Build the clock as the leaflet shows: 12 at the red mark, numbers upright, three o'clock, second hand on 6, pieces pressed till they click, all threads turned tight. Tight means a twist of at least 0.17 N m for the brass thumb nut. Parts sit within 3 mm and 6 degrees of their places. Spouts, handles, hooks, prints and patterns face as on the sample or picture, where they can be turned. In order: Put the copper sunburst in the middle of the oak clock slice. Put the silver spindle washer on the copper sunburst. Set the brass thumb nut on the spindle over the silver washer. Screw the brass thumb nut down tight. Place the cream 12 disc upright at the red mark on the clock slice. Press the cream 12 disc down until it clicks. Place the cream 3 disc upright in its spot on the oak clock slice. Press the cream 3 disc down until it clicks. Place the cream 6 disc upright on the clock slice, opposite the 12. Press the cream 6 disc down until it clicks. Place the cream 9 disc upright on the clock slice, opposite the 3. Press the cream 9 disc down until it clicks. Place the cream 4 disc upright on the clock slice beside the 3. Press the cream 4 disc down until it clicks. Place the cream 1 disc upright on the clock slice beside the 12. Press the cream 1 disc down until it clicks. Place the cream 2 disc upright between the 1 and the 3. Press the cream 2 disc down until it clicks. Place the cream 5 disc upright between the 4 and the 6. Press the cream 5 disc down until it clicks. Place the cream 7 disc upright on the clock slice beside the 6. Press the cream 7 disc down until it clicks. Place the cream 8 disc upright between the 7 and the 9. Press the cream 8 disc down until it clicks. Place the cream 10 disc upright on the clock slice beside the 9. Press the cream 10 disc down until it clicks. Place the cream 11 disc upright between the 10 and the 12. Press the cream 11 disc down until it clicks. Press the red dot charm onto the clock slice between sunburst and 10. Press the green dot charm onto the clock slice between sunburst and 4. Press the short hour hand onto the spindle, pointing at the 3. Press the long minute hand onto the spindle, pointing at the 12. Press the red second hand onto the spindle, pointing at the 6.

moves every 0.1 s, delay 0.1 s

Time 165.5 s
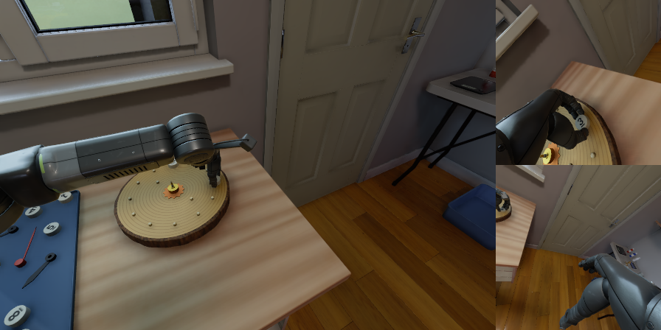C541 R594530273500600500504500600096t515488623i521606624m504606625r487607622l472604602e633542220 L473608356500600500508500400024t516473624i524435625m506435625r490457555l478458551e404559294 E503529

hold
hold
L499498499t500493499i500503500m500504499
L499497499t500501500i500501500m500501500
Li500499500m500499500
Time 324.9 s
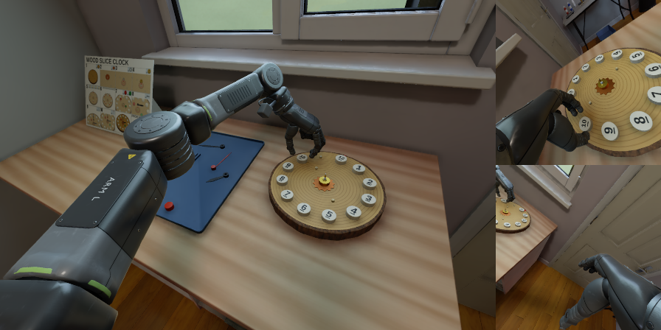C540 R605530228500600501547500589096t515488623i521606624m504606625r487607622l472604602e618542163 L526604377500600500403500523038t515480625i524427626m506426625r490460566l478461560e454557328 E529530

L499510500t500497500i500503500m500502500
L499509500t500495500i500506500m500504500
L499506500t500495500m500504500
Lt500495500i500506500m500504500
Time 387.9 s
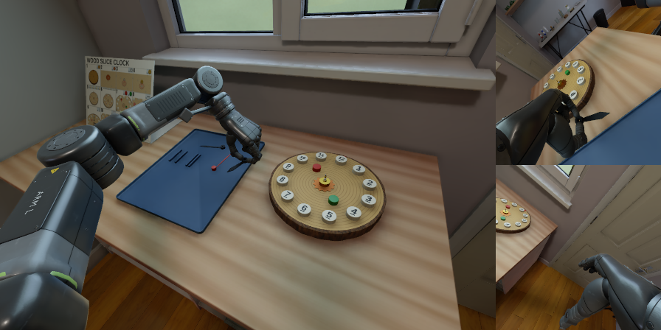C540 R605530228500600500547500589096t515488623i521606624m504606625r487607622l472604602e618542163 L488601368499600501410499544004t518467607i518441608m507455563r490458556l478458551e419559324 E529530

L541491485500458499500e487491495
L540493486500459499500e494488497
L538496486500461499500
L538496487501462499500
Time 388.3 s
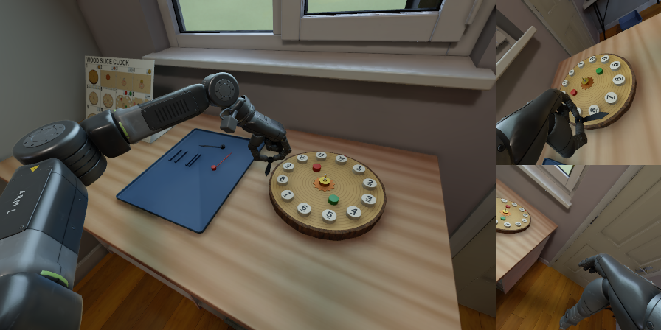C540 R605530228500600501547500589096t515488623i521606624m504606625r487607622l472604602e618542163 L506598362499600500402499481004t518467607i518441608m507455563r490458556l478458551e415553322 E529530

L537497487501463499500
L538498487500462499500e529489508
L539500487500460500500e541494510
L538502487500461500500
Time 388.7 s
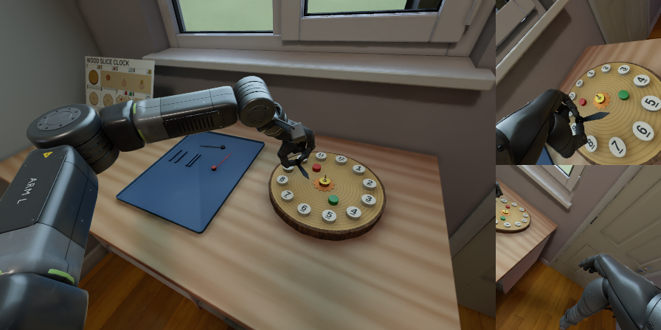C540 R606530228500600500547500589096t515488623i521606624m504606625r487607622l472604602e618542163 L520598357500600500421500439004t518467607i518441608m507455563r490458556l478458551e422549325 E529530

L535503488501464499500
L527506491501471499500
L517511494500480500500
L508512497500489500500
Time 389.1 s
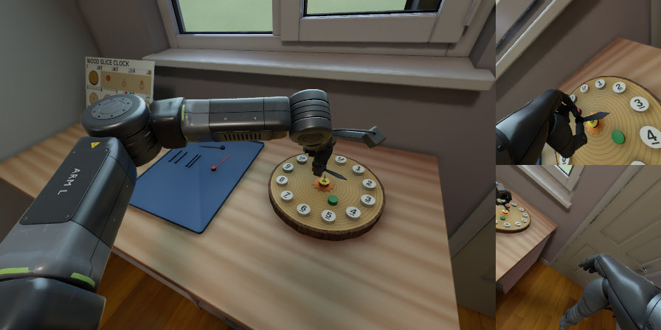C540 R605531228500600501547500588096t515488623i521606624m504606625r487607622l472604602e618543163 L534601353500600500459500409004t518467607i518441608m507455563r490458556l478458551e444549328 E529530

L502508499
L499503499
Lr500499499
hold
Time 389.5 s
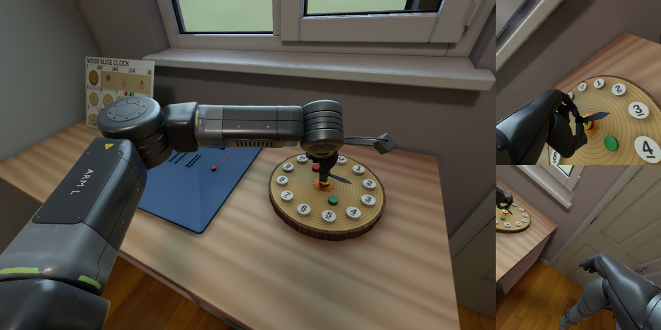C540 R605531228500600501547500589096t515488623i521606624m504606625r487607622l472604602e618542163 L535604353500600501462500407004t518467607i518441608m507455563r490458556l478458551e446550328 E529530

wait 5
L499500501
L499500503499499499500
L498501502
L498502501
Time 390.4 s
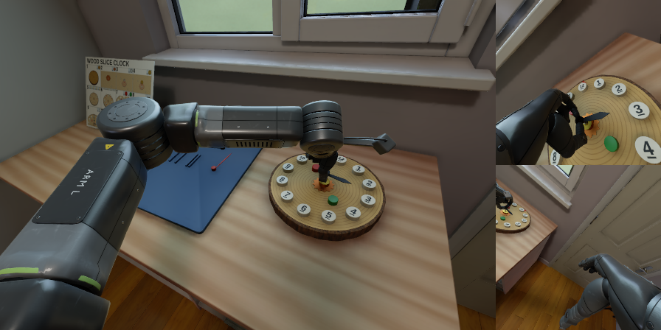C540 R605531228500600501547500589096t515488623i521606624m504606625r487607622l472604602e618543163 L535604353500600500462500407004t518467607i518441608m507455563r490457556l478458551e446550328 E529530

L499505500
L499507500
L499506499
L499504500
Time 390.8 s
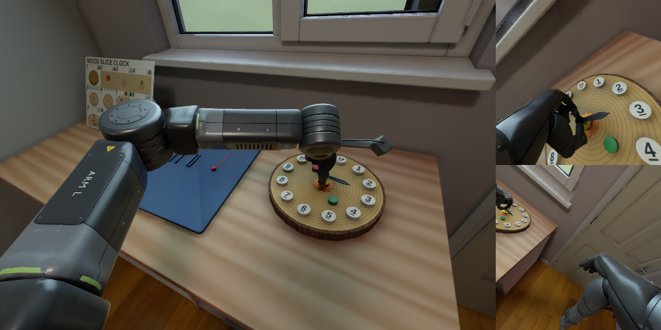C540 R605531228500600501547500589096t515488623i521606624m504606625r487607622l472604602e618543163 L535607354500600500463500407004t518467607i518441608m507455563r490457556l478458551e446552328 E529530

Le502497500
hold
hold
hold
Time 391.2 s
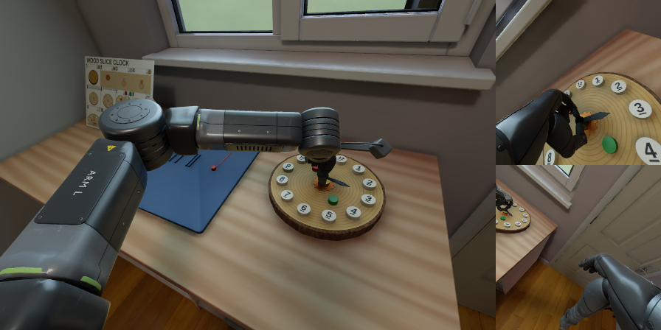C540 R605530228500600500547500589096t515488623i521606624m504606625r487607622l472604602e618542163 L535607354500600500463500407004t518467607i518441608m507455563r490457556l478458551e446551328 E529530

hold
hold
hold
L498499500
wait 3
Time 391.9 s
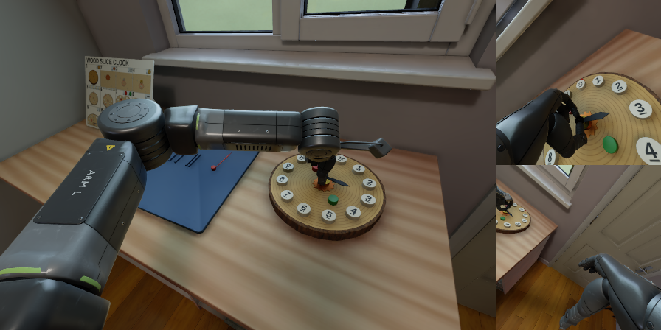C540 R605530228500600501547500589096t515488623i521606624m504606625r487607622l472604602e618542163 L535607354500600500463500407004t518467607i518441608m507455563r490457556l478458551e446551328 E529530

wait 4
L499500499
L499501499501500501500
L499502499
L499503499
L499504500
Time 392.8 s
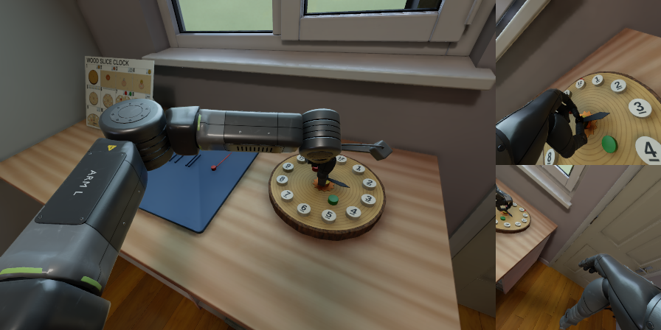C540 R605530228500600501547500589096t515488623i521606624m504606625r487607622l472604602e618542163 L535608353499600500463500407004t518467607i518441608m507455563r490457556l478458551e446551328 E529530

L499503500
hold
hold
hold
hold
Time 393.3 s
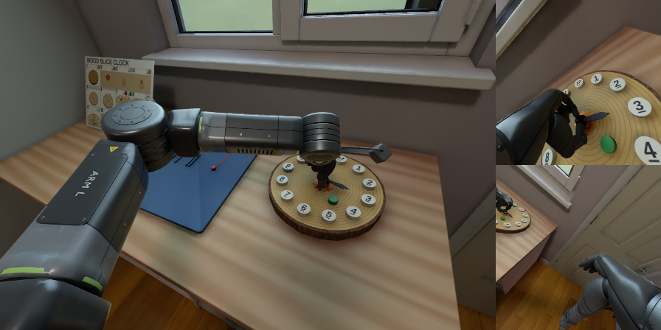C540 R605530228500600501547500589096t515488623i521606624m504606625r487607622l472604602e618542163 L535609353499600500463500407004t518467607i518441608m507455563r490457556l478458551e446552328 E529530

hold
L499500499500498500500t500496498i501505497
L499500499500497500500t499500500i500501500
L499499499t500501500i500499500
Lt501502500i500498500
L499497499t501503500i500498499
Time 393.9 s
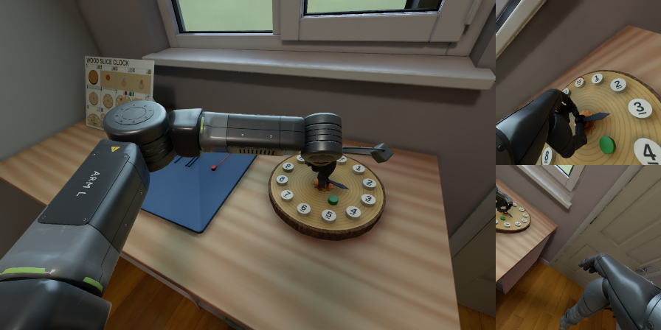C540 R605530228500600501547500589096t515488623i521606624m504606625r487607622l472604602e618542163 L535609353499600500465500406005t517468607i518440608m507455563r490457556l478458551e447552328 E529530

Lt500496498i500504498m500501511r500503510l501503508
Lt501486494i502513494m500501509r500502508l501502506
L499499500t502478489i504519489m500500504r500501504l500501503
Lt503477487i505520487m500500497r500500497l500499498
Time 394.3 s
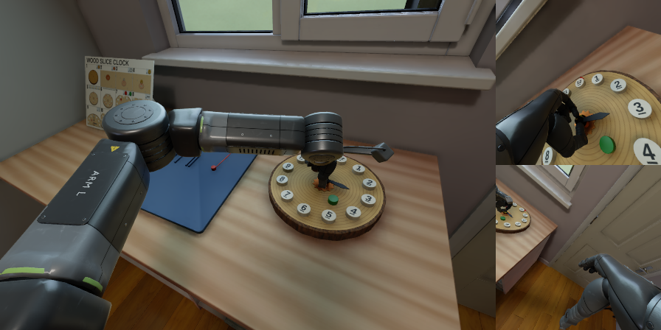C540 R605530228500600501547500589096t515488623i521606624m504606625r487607622l472604602e618542163 L535609353499600500465500406004t518467606i518441607m507457571r490460563l479461557e447551328 E529530

Li505521486r500500497
Lm500500497r500500497l501499498
Lt502478486i505521485m500500497r500499497l501499498
Lm500500497l500499498
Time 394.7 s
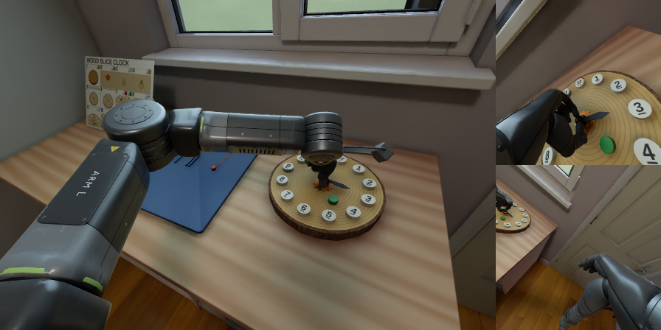C540 R605530228500600501547499589096t515488623i521606624m504606625r487607622l472604602e618542163 L535609353499600500465500406003t518466607i518440609m507456567r490459560l479460554e447551328 E529530

hold
Lm500499498r499499498l500499498
hold
hold
L499501500
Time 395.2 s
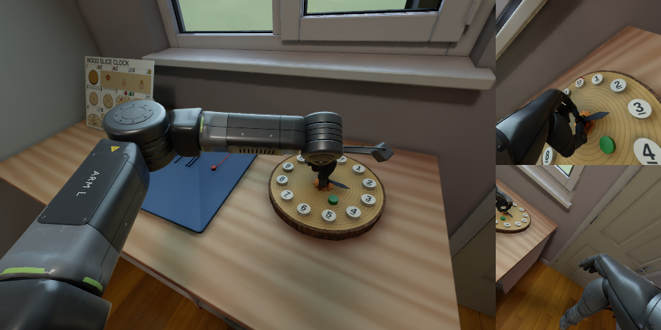C540 R605530228500600501547500589096t515488623i521606624m504606625r487607622l472604602e618542163 L535609353499600500465500406003t518466607i518440609m507456564r490458557l478458551e447551328 E529530

L499503500
L499504500
L499505500
hold
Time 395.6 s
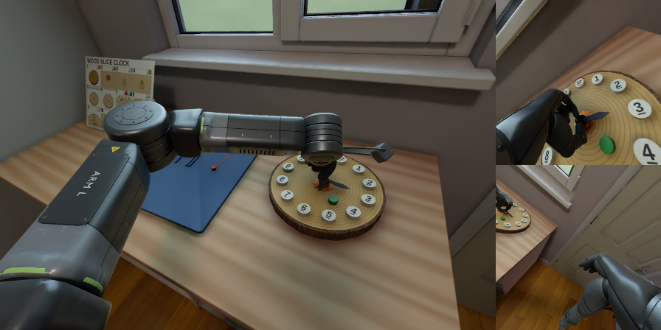C540 R605530228500600501547499589096t515488623i521606624m504606625r487607622l472604602e618542164 L535609354500600501465501406004t518466606i518440608m507456564r490458556l478458551e447552329 E529530

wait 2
L499506499
L499508499
L499509500499500500500
L499510500
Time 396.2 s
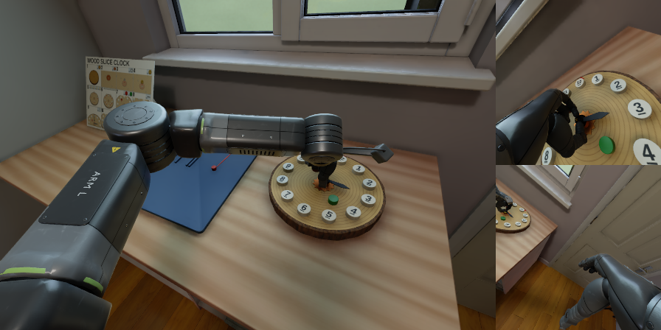C540 R605530228500600501547499589096t515488623i521606624m504606625r487607622l472604602e618542164 L535609354500600501465501406004t518467606i518440608m507456564r490458556l478458551e447552329 E529530

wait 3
L499512499
L499513499
L499514499
L499515499
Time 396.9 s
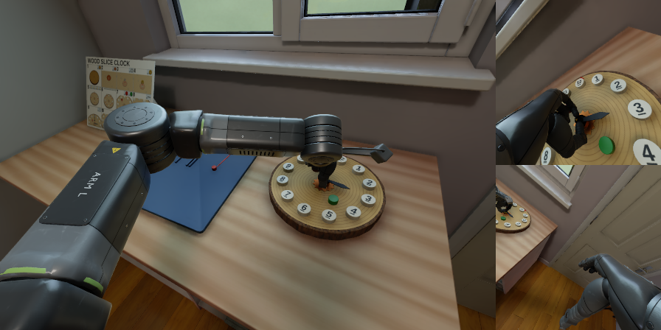C540 R605530228500600501547499588096t515488623i521606624m504606625r487607622l472604602e618543164 L536610354501600501466501406004t518467606i518440608m507456564r490458556l478458551e447553329 E529530

hold
hold
L499514500
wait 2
L499511500t501488494i502512494
L499507500t500501500i500501500
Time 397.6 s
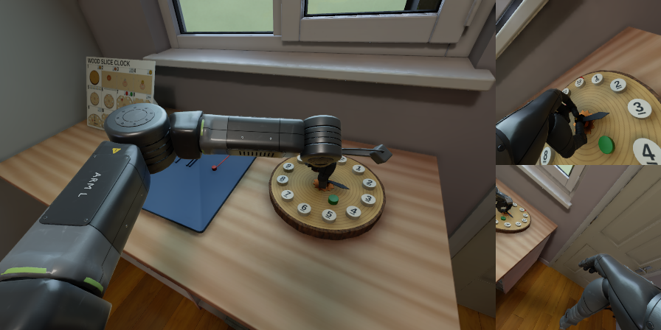C540 R606530228500600501547499588096t515488623i521606624m504606625r487607622l472604602e618543164 L536610354501600501465501406004t518467605i518440607m507456564r490458556l478458551e447553329 E529530

L499504500i500499500
L499500500t500502500
L499497499t500503500i500497500
Lt500504501i500497500
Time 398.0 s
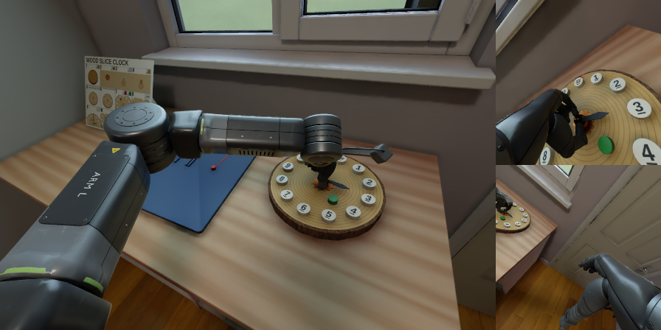C540 R605530228500600500547500589096t515488623i521606624m504606625r487607622l472604602e618542163 L535610353500600500465500406006t518468605i518439607m507456564r490458556l478458551e447553328 E529530

L499498499t499505501i499495500m500501504r500502502l500502502
L499498499t500502501m500500506r500502506l501502503
L499498500m500500506l501502506
Lm500500506r500500504
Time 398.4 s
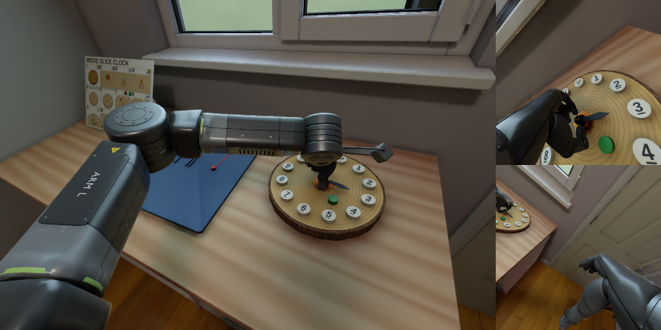C540 R605530228500600501547499589096t515488623i521606624m504606625r487607622l472604602e618542163 L535609353500600500465500406013t517473606i517434607m507456568r490460560l478460554e447552328 E529530

Lm500501505r500500502
Lr500500502l500500502
Lr500500502l500500502
L499498499r500500502
L499497499r500500502
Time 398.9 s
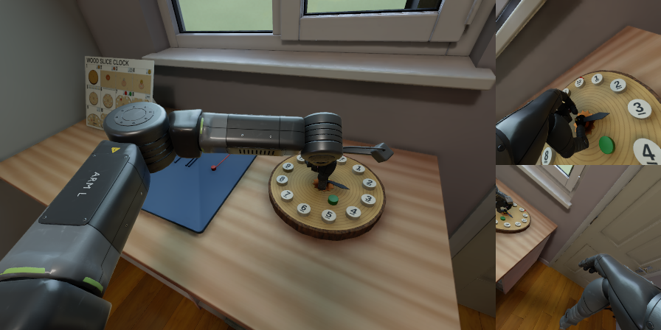C540 R605530228500600501547499589096t515488623i521606624m504606625r487607622l472604602e618542163 L535609353500600500465500406012t518472606i517434607m507457574r490460564l478461558e447552328 E529530

L499491499
L499482500e500489499
L490476507500498500500
L475477519500496500500
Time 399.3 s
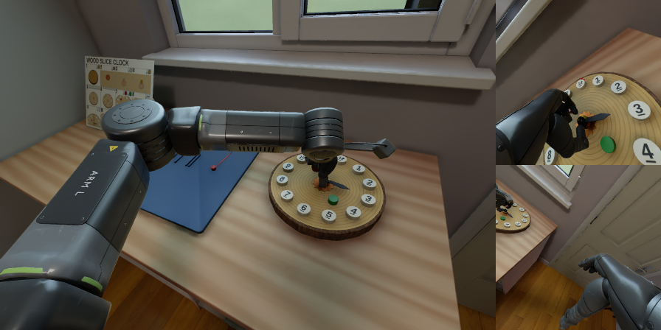C540 R605530228500600501547500589096t515488623i521606624m504606625r487607622l472604602e618542163 L535606353500600500465500406012t518472606i517434607m507457574r490460566l478461559e447550328 E529530

L460483531500494500500
L450489538500493500500e463497497
L445494543500492500500e461498495
L444497544500491500500
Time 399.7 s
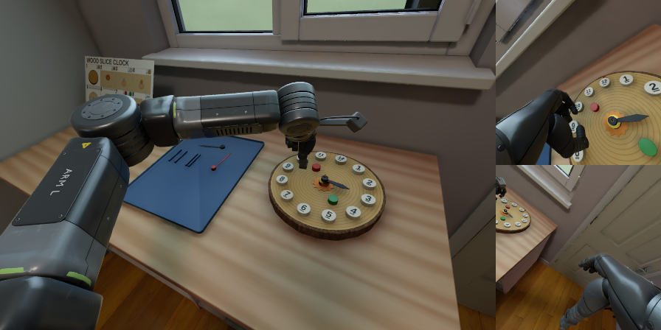C540 R605530228500600501547499589096t515488623i521606624m504606625r487607622l472604602e618542163 L521599364499600500472500404012t518472606i517434607m507457574r490460566l478461559e436548327 E529530

L444500544500491500500
L445503543500491500500
L444505544501491500500e476505494
L445507543501491500500e480504494
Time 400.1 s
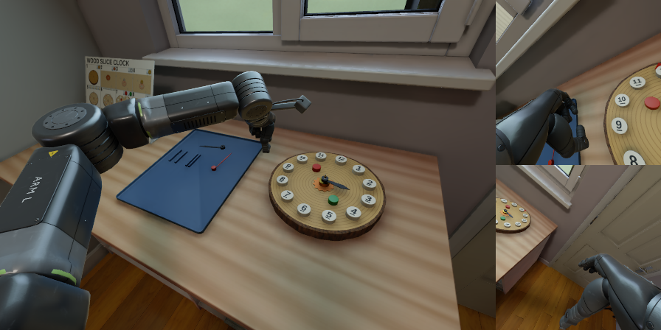C540 R605530228500600501547500589096t515488623i521606624m504606625r487607622l472604602e618543163 L499599382500600499485499401012t518472606i517434607m507457574r490460566l478461559e422550325 E529530

L445509543500492500500e484506495
L445513542500492500500e489508497
L450518538501492500500
L457522534501493500500
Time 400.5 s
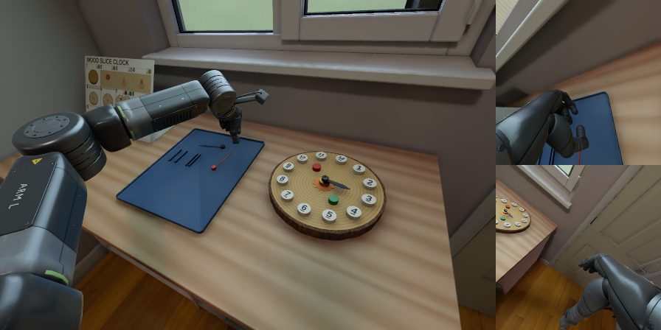C540 R605530228500600501547500589096t515488623i521606624m504606625r487607622l472604602e618542163 L476603400500600499497499400012t518472606i517434607m507457574r490460566l478461559e415552322 E529530

L467525525501495500500
L481525515501497500500
L492518506
L498511501
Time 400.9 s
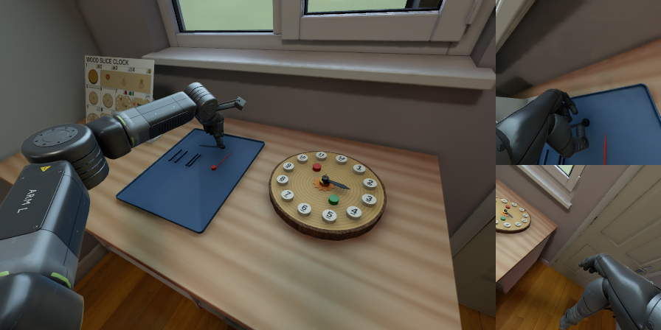C540 R605530228500600501547500589096t515488623i521606624m504606625r487607622l472604602e618542163 L462613410500600500504500400012t518472606i517434607m507457574r490460566l478461559e415557322 E529530

hold
hold
L500499499
hold
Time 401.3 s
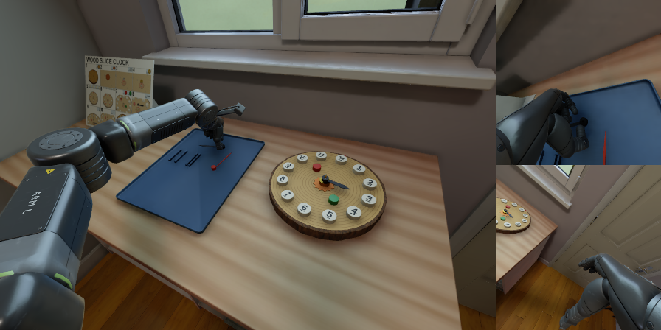C540 R605530228500600501547499589096t515488623i521606624m504606625r487607622l472604602e618542163 L461616411500600500505500400012t518472606i517434607m507457574r490460566l478461559e415558323 E529530

hold
hold
hold
L501498499
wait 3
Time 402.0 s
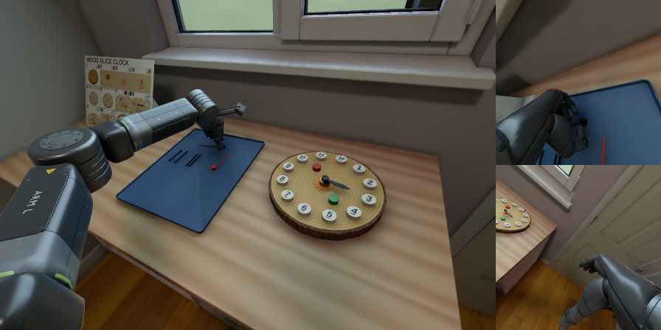C540 R605530228500600500547500589096t515488623i521606624m504606625r487607622l472604602e618542163 L462616411500600500505500400012t518472606i517434607m507457574r490460566l478461559e416558323 E529530

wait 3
L500500499
L500501499499500500500
L499504499
L499506500
L499507500
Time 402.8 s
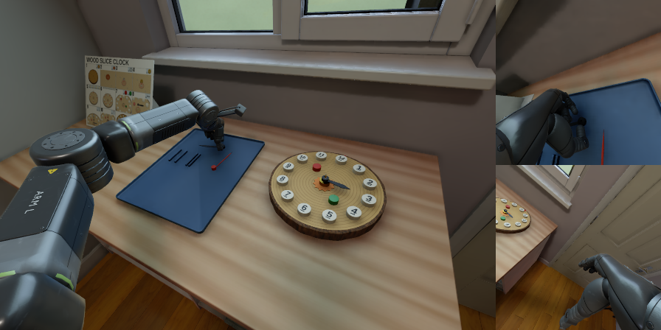C540 R605530228500600501547500589096t515488623i521606624m504606625r487607622l472604602e618542163 L462617411500600499504499400012t518472606i517434607m507457574r490460566l478461559e416559323 E529530

L500507500t500497500i500502500
L499505499t500495500i501505500
L499502499
Li501505500
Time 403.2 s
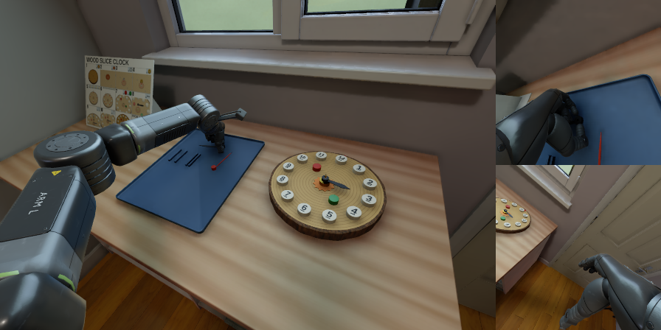C540 R605530228500600500547500589096t515488623i521606624m504606625r487607622l472604602e618542163 L462620411500600499504499400007t518469606i518437608m507457574r490460566l478461559e416560323 E529530

Li500505500
Lt500502500i499500500
Lt500500499i500501499m500500499r500500499
Lm500500497r500500497l500500497
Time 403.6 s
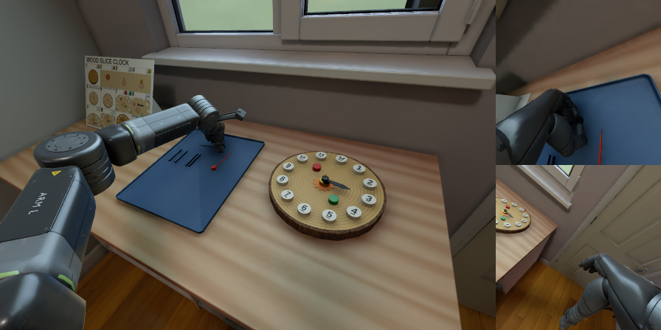C540 R605530228500600501547500589096t515488623i521606624m504606625r487607622l472604602e618542163 L461620411500600499505499400006t518469606i518439608m507457574r490460566l478461559e416560323 E529530

Lt500497499i500504499l501500497
Lm500500497r500500497
Lm500500497r500500497l501499498
Lt500497499m500500497l500499498
